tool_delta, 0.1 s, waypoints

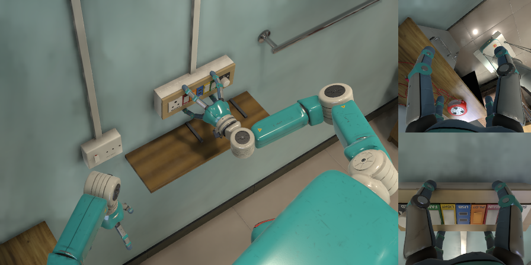R 60 1231 1025, -57 -3 82, -57 -70 -43, 125, tips 0 -70 123, 68 0 123, 0 68 123, -67 0 124. L -169 1319 624, 0 100 0, 68 0 73, 126, tips 0 73 123, 73 0 123, 0 -73 123, -73 0 123. Base. Camera 1431, 4 81 58, 100 -5 0

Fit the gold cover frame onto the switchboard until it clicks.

R499500520500499500485t500528504i447500499m500447499r553500499 L504500502500500500500 B500500500
